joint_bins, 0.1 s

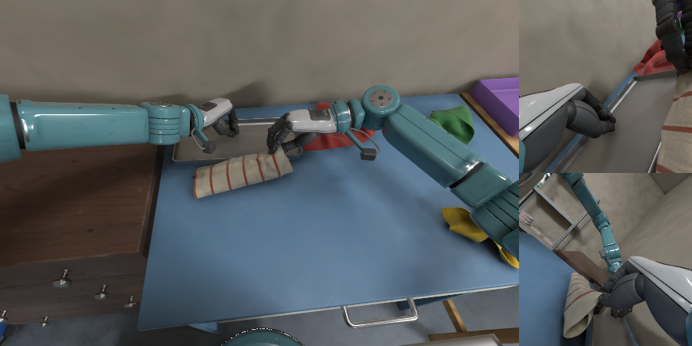R joints 55 35 -47 81 123 -61 -76, 530 -76 855, 1 62 -78, 4 78 62, 0, tips 13 40 125, 18 51 125, 5 48 126. L joints 97 24 -115 82 21 -17 89, 644 14 810, 20 -32 -93, -81 48 -34, 0, tips 13 -40 124, 22 -48 125, 5 -50 125. Torso joints 218. Base. Head -6 54. Camera 179 -7 1262, 58 -6 -81, -10 -99 0

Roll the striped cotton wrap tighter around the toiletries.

127 129 128 129 128 128 128 1 128 128 128 128 128 128 128 128 128 126 127 130 128 127 125 129 0 128 128 128 128 128 128 128 128 128 128 128 128 128 128 128
